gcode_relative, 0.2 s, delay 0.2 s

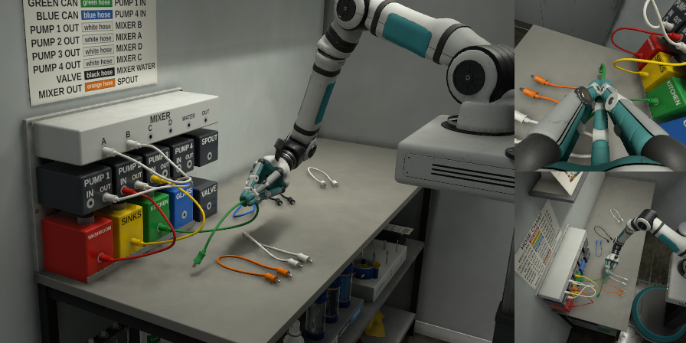R 564 46 154, 10 93 -35, 81 -28 -52, 2, tips 0 -7 150, 8 -2 151, 4 8 151, -6 10 152, -10 -5 152. Base. Camera -118 1256 641, 46 -84 -29, -87 -49 3

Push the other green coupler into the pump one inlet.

G91 G1 X5.7 Y-17.5 Z5.9 A-0.4 B-0.4 C-1.2 S13.9
